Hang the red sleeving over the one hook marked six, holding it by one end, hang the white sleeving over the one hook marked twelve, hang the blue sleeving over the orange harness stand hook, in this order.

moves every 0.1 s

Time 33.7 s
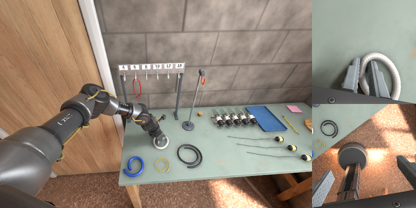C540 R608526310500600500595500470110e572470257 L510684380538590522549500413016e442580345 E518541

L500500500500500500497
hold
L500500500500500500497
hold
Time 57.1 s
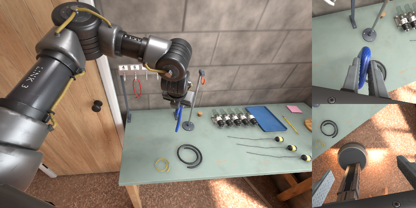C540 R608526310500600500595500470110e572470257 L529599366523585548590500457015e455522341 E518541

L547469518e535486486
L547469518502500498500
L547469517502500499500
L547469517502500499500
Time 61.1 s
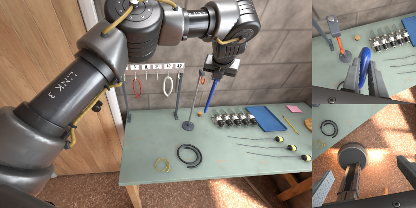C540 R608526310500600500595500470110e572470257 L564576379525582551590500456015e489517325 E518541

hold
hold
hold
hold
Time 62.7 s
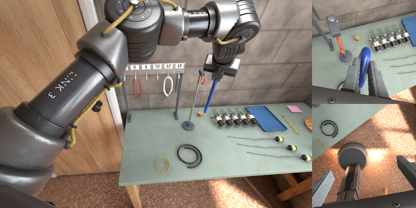C540 R608526310500600500595500470110e572470257 L564576379525582551590500456015e489517325 E518541

hold
hold
hold
hold
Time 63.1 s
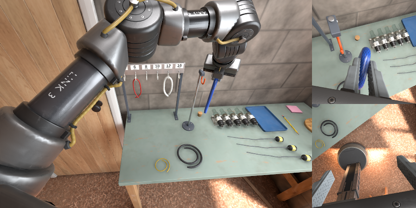C540 R608526310500600500595500470110e572470257 L564576379525582551590500456015e489517325 E518541

hold
hold
hold
hold
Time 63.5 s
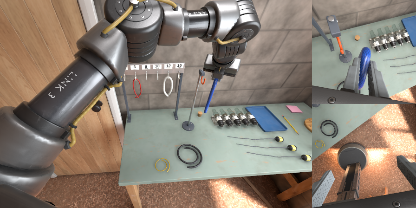C540 R608526310500600500595500470110e572470257 L564576379525582551590500456015e489517325 E518541

L497501508
L493501516
L485502521
L478502519
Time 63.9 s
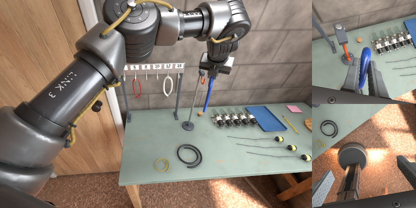C540 R607526310500600500595500470110e572470257 L560577385525582551590500456015e487518326 E518541

L470501511
L466500502
L468504491
L475510484
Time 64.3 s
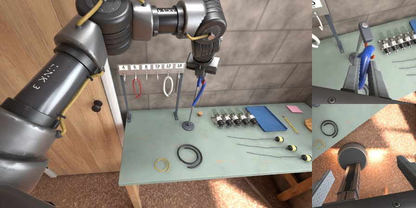C540 R608526310500600500595500470110e573470257 L549578385526582552590500456015e475516332 E518541

L487520480501500500500
L496529480e494508506
L502537484502500499500
L503538490502500499500
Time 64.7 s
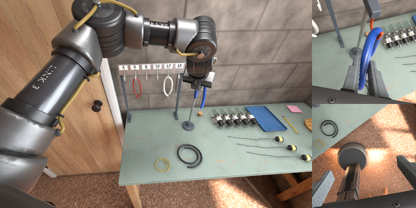C540 R607526310500600500595500470110e572470257 L546587379526581553590500456015e470518336 E518541

L502534494502500499500
L501524496502500499500
L500512498
hold
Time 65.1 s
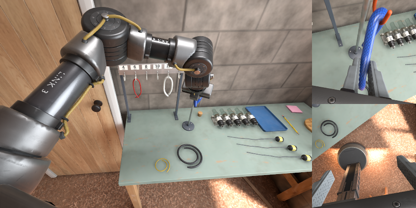C540 R608526310500600500595500470110e573470257 L547598377527579555590500457015e471525338 E518541

hold
hold
hold
hold
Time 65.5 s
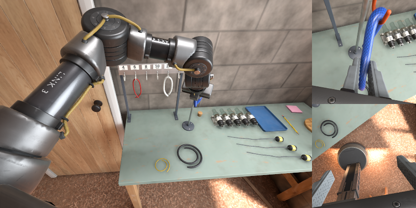C540 R608526310500600500595500470110e572470257 L547598377527579555590500456015e471525338 E518541

hold
hold
hold
hold
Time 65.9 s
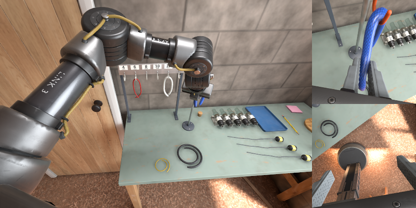C540 R608526310500600500595500470110e572470257 L547598377527579555590500456015e471525338 E518541

hold
hold
hold
hold
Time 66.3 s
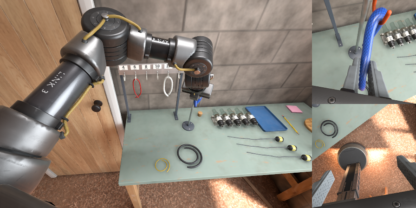C540 R608526310500600500595500470110e572470257 L547598377527579555590500456015e471525338 E518541

hold
hold
hold
hold
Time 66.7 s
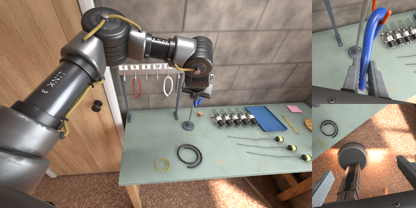C540 R608526310500600500595500470110e572470257 L547598377527579555590500456015e471525338 E518541

hold
hold
hold
hold
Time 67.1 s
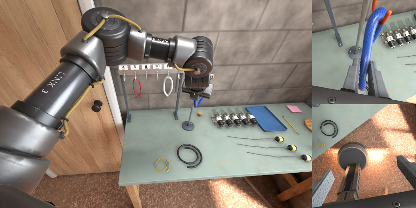C540 R608526310500600500595500470110e572470257 L547598377527579555590500456015e471525338 E518541

hold
hold
hold
hold
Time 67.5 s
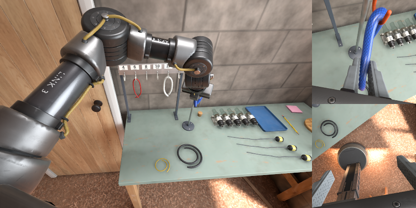C540 R608526310500600500595500470110e572470257 L547598377527579555590500456015e471525338 E518541

hold
hold
hold
hold
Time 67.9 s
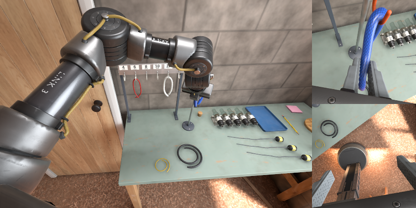C540 R608526310500600500595500470110e572470257 L547598377527579555590500456015e471525338 E518541

hold
hold
hold
hold
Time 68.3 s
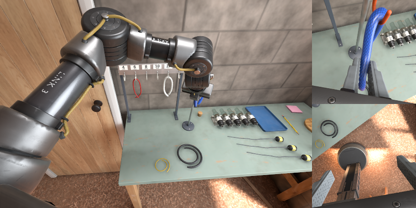C540 R608526310500600500595500470110e572470257 L547598377527579555590500456015e471525338 E518541

hold
L500500500500500500523
hold
hold
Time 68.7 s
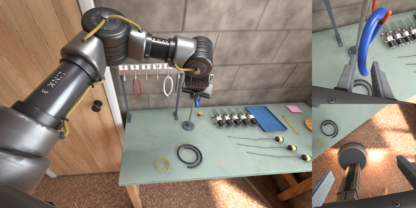C540 R608526310500600500595500470110e572470257 L547598377527579555590500456026e471525338 E518541

hold
L500500499500500500503
L499499495
L497499488500500500506
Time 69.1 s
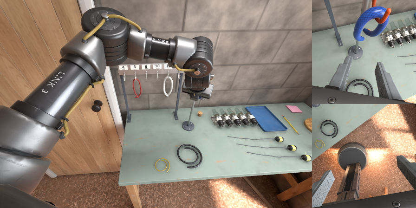C540 R608526310500600500595500470110e572470257 L547598376527579555590500456047e471525338 E518541

L495497479
L494497469500500500513
L492495463
L492493459500500500512e506480489
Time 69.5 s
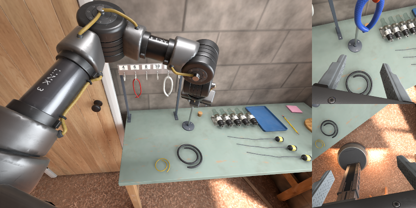C540 R608526310500600500595500470110e572470257 L544596364527579555590500456067e470522337 E518541

L492491459e508469483
L492491460500500501505e511466479
L493493468e510476483
L495496477
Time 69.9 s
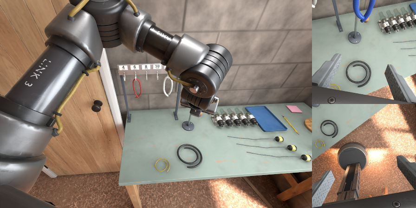C540 R607526310500600500595500470110e572470257 L542593350527578556590500456077e474511331 E518541

L497497488
hold
L499500500
hold
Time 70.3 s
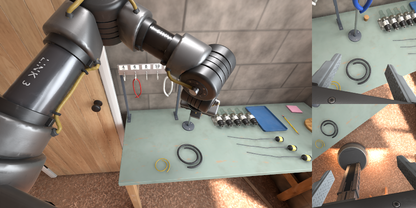C540 R608526310500600500595500470110e573470257 L541593347527579556590500456077e474509329 E518541

L500500499
hold
hold
L500500499
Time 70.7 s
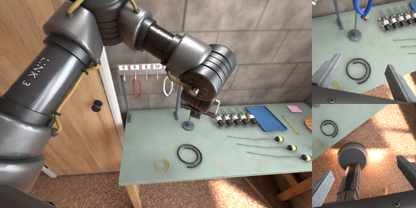C540 R608526310500600500595500470110e572470257 L541593347527579556590500456077e474509329 E518541

hold
hold
hold
hold
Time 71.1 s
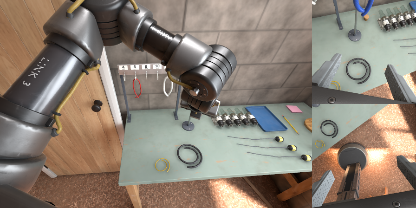C540 R607526310500600500595500470110e572470257 L541593347527579556590500456077e475509329 E518541

hold
hold
hold
hold
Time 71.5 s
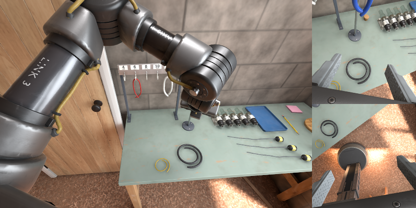C540 R608526310500600500595500470110e572470257 L541593347527579556590500456077e475509329 E518541

hold
hold
hold
hold
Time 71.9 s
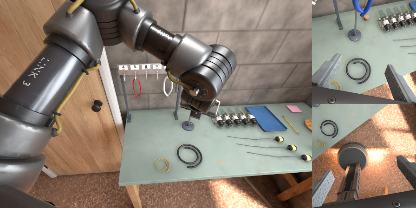C540 R608526310500600500595500470110e572470257 L541593347527579556590500456077e475509329 E518541

hold
hold
hold
hold
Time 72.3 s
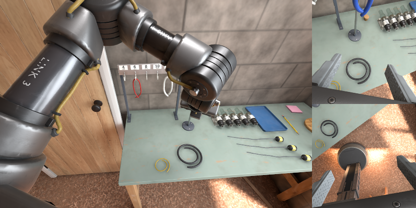C540 R608526310500600500595500470110e572470257 L541593347527579556590500456077e475509329 E518541

done
